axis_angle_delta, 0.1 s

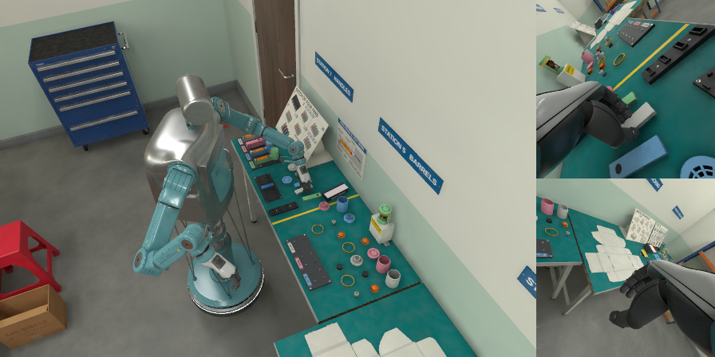R 287 -521 330, 1 0 -100, 91 -42 1, 38, tips 15 20 125, 21 73 125, 4 73 125. L 463 227 22, 0 0 -100, -57 82 0, 18, tips 16 -29 124, 21 -63 125, 4 -63 125. Base. Camera 628 -1171 1536, -17 68 -71, 98 17 -7

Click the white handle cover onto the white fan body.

right position: 0.0 0.0 0.0; gripper: 3.8; thumb: 0.0 -0.1 0.0
left position: -0.4 0.6 3.1; rotation: 0.83 0.09 -0.55 0.5; gripper: 0.4; thumb: 0.3 -3.0 -1.2; index: -0.1 1.8 -0.7; middle: 0.1 1.2 -0.5
